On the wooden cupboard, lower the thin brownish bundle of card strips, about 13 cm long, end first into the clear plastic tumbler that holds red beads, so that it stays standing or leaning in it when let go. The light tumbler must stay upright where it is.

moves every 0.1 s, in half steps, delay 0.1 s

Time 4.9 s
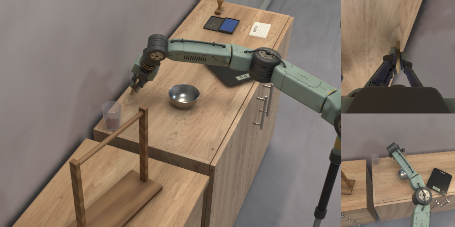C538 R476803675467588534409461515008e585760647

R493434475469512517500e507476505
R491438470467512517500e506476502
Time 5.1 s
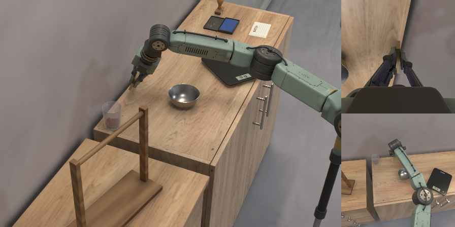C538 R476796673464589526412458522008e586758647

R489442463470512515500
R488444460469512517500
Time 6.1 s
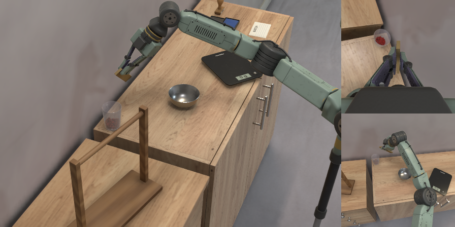C538 R468768648437577486436460566008e589757650

R481476436467510517500
R480478433467510517500
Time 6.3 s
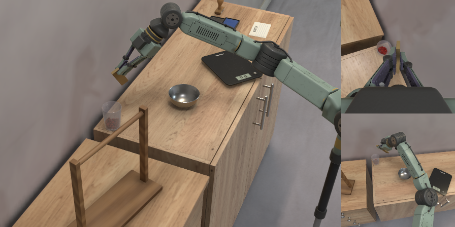C538 R466766644433573482440463571008e590758651

R482488440469512517500
R482494445469512517500
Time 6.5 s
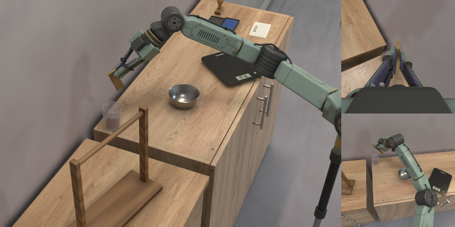C538 R464764637429566477445468577008e590761651

R486502455469512517500
R490510468470510514500
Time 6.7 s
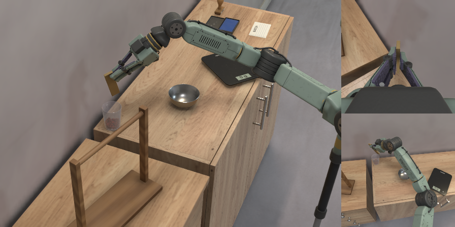C538 R462763631423559473451473583008e591766652

R494514482478508512500
R497510492485504509500e512530507
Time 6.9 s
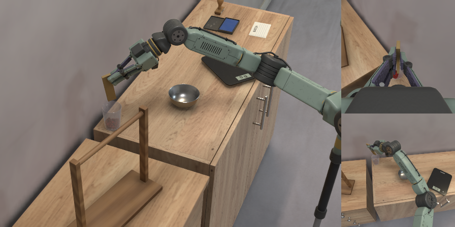C538 R461764628420552471455480587008e592771653

R500506500e510512506
R502502501497500501500
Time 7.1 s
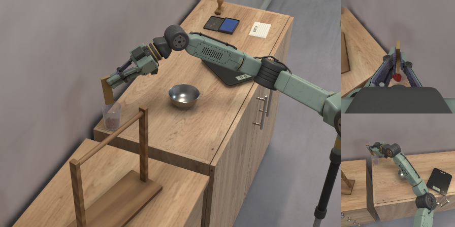C538 R461765626417546469458484589008e593775654

hold
R500500500
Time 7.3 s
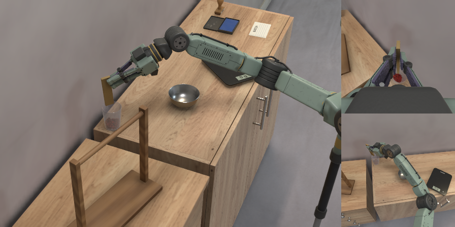C538 R461765627417546469458484589008e593775654

R499502502
R499512502
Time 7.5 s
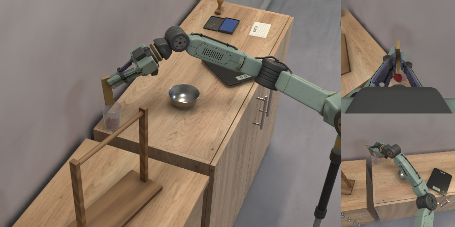C538 R461765627417546469458484589008e593775654

R500528504
R502548510
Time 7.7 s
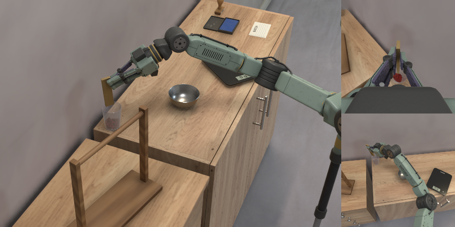C538 R461767627417546469458484589008e593775654

R504560512
R504562512e511536505
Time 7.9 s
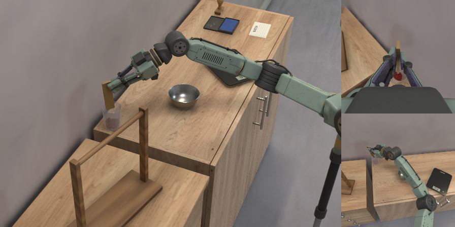C538 R461772628417546469458484589008e594778654

R502554510e511528505
R502542510e509520504
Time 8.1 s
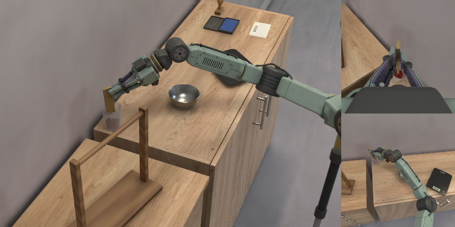C538 R461779629417547469458484589008e596783655

R502534505
R500528504
